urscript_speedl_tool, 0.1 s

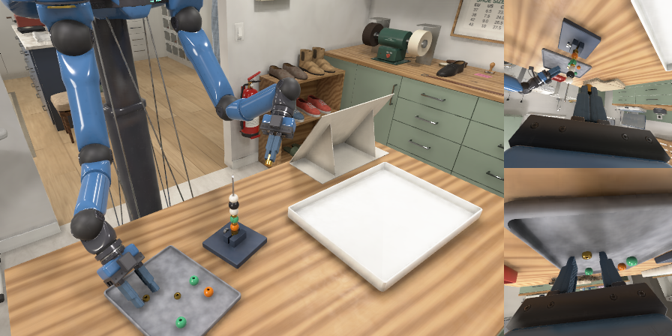R -262 705 551, 59 73 -33, 49 0 87, 42. L 54 488 862, -26 67 -69, 94 0 -35, 5. Base. Camera 730, 0 52 85, 100 0 0

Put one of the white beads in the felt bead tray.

speedl(in_tool([-0.092, 0.044, -0.098, 0.00, 0.00, 0.00]), a=5) # right
rq_move(141) # right
speedl(in_tool([0.000, 0.000, 0.000, 0.00, 0.00, 0.00]), a=5) # left
rq_move(255) # left
set_base([0.000, 0.000, 0.00])
